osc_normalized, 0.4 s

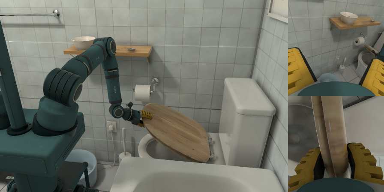R 482 -425 634, 40 -79 -47, 1 -50 86, 38. L 336 351 1085, 83 -52 -21, -53 -85 0, 87. Camera -685 -594 1327, 90 14 -42, 15 -99 -1

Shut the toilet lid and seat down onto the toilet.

[0.005, 0.203, -0.534, -0.233, 0.056, 0.020, -0.60, 0.000, 0.001, 0.000, 0.000, 0.000, 0.000, -1.00]
